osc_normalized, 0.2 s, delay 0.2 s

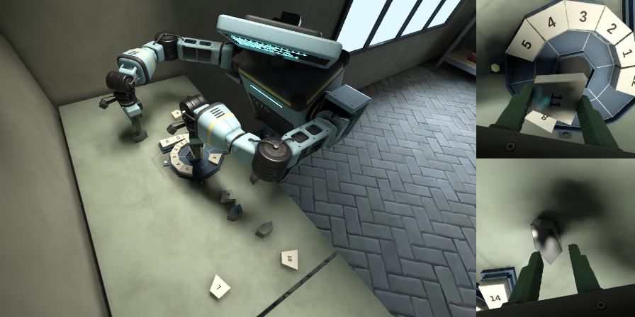R 572 -345 75, 0 0 -100, -4 -100 0, 33. L 448 -61 91, 0 -1 -100, -53 -85 1, 54. Base. Camera 746 449 768, -46 -43 -78, -75 65 8

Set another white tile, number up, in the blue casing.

[0.000, 0.000, 0.000, 0.000, 0.000, 0.000, 0.40, -0.157, -0.185, -0.073, 0.005, 0.000, -0.198, 0.19, 0.000, 0.000, 0.000]
